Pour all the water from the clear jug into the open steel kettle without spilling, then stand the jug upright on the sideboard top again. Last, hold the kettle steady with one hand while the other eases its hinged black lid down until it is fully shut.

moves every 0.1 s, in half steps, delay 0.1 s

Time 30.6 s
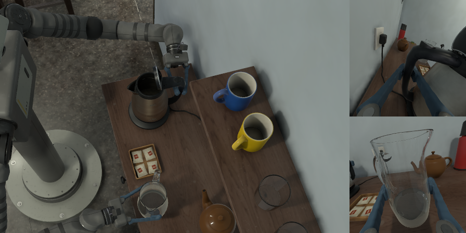C567 R496951351593514533533500406116e359922301 L523935455516519403403486481012e430928528

L499504502502492501500
L499510502501494502500
L500514500
L498512499
L500508500499500504500
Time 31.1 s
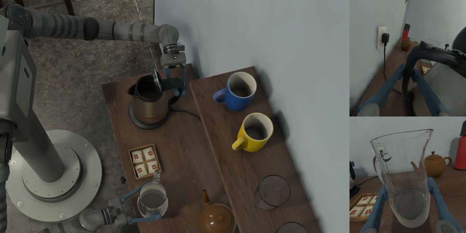C567 R496951351593514533533500406116e359922301 L523937456521521404404487476012e427931529

hold
hold
hold
R499492502
R499482502
R499468502
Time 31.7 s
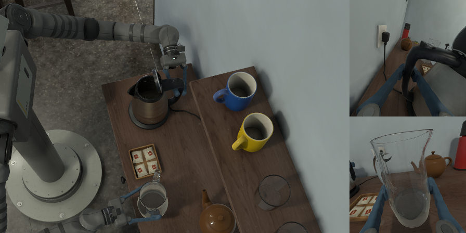C567 R496951351593514533533500406116e359922301 L523937456520521404404486477012e427930529

R499450502
R497436510502494499500
R488424524504488501500
R476428543508480502500
R465434561512470503500
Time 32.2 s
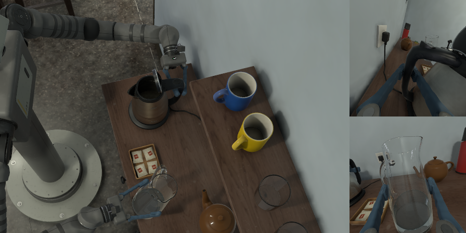C567 R495940353592515537538502407114e362912295 L523937456520521404404486477012e427930529

R460452574514468504460
R456452579515464504490
R453456583515462504490
R451456582517462505490
R451458582517462507500
